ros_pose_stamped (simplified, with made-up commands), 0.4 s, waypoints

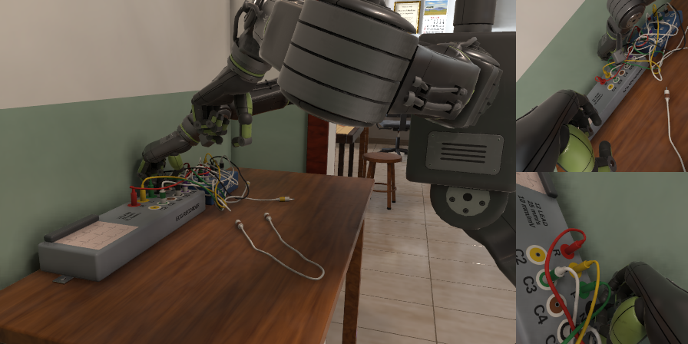R 645 87 64, 25 -13 -96, 78 61 12, 2, tips 17 34 106, 18 56 109, 6 46 62, -10 43 55, -22 42 50. L 375 249 204, 0 0 -100, -96 26 0, 13, tips 17 -27 107, 17 -67 108, 6 -43 74, -10 -40 66, -21 -39 59. Base. Camera 33 881 333, 40 -89 -23, -91 -41 1
right_pose: {position: {x: 0.6450, y: 0.0874, z: 0.0642}, orientation: {x: 0.443, y: 0.885, z: -0.002, w: 0.145}}
right_gripper: {position: 0.0017}
right_thumb: {thumb_x: 0.0165, thumb_y: 0.0343, thumb_z: 0.1060}
right_index: {index_x: 0.0184, index_y: 0.0563, index_z: 0.1091}
right_middle: {middle_x: 0.0065, middle_y: 0.0457, middle_z: 0.0625}
right_ring: {ring_x: -0.0098, ring_y: 0.0428, ring_z: 0.0554}
right_little: {little_x: -0.0221, little_y: 0.0424, little_z: 0.0504}
left_pose: {position: {x: 0.3748, y: 0.2493, z: 0.2039}, orientation: {x: 0.607, y: -0.795, z: -0.002, w: 0.000}}
left_gripper: {position: 0.0126}
left_thumb: {thumb_x: 0.0173, thumb_y: -0.0273, thumb_z: 0.1068}
left_index: {index_x: 0.0174, index_y: -0.0668, index_z: 0.1078}
left_middle: {middle_x: 0.0064, middle_y: -0.0431, middle_z: 0.0738}
left_ring: {ring_x: -0.0097, ring_y: -0.0400, ring_z: 0.0659}
left_little: {little_x: -0.0215, little_y: -0.0393, little_z: 0.0595}
base: {forward: 0.0000, left: 0.0000, turn_left: 0.000}

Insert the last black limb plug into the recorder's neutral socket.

right_pose: {position: {x: 0.6438, y: 0.0868, z: 0.0467}, orientation: {x: 0.443, y: 0.885, z: -0.006, w: 0.141}}
right_gripper: {position: 0.0000}
right_thumb: {thumb_x: 0.0200, thumb_y: 0.0560, thumb_z: 0.0936}
right_index: {index_x: 0.0229, index_y: 0.0363, index_z: 0.0948}
right_ring: {ring_x: -0.0099, ring_y: 0.0428, ring_z: 0.0553}
right_little: {little_x: -0.0217, little_y: 0.0424, little_z: 0.0503}
left_pose: {position: {x: 0.3757, y: 0.2495, z: 0.2037}, orientation: {x: 0.607, y: -0.795, z: -0.002, w: 0.001}}
left_gripper: {position: 0.0133}
left_index: {index_x: 0.0174, index_y: -0.0666, index_z: 0.1077}
left_middle: {middle_x: 0.0064, middle_y: -0.0433, middle_z: 0.0736}
left_ring: {ring_x: -0.0098, ring_y: -0.0399, ring_z: 0.0658}
left_little: {little_x: -0.0212, little_y: -0.0385, little_z: 0.0588}
